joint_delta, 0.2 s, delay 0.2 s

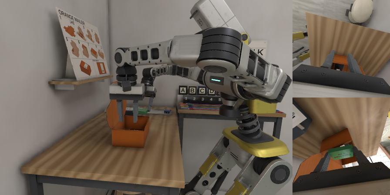R joints 110 69 -109 121 -78 57 -13, 414 -194 117, 23 44 -87, -88 47 0, 70. L joints 112 30 -107 84 -66 84 -55, 494 128 162, -2 -8 -100, 97 -26 0, 40. Torso joints 330. Base. Camera 505 743 349, -12 -98 -18, -99 12 1

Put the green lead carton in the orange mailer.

R452291538377539473470490 L500500500500500500500500 B500500500
